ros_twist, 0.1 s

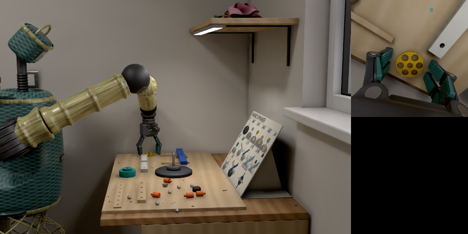R 539 372 29, 1 0 -100, -94 -34 -1, 80. Camera 696 -1840 519, -1 99 -14, 100 1 -1

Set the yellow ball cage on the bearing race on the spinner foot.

twist: {linear: {x: 0.001, y: 0.000, z: -0.005}, angular: {x: 0.00, y: 0.00, z: 0.00}}
gripper: {position: 0.054}
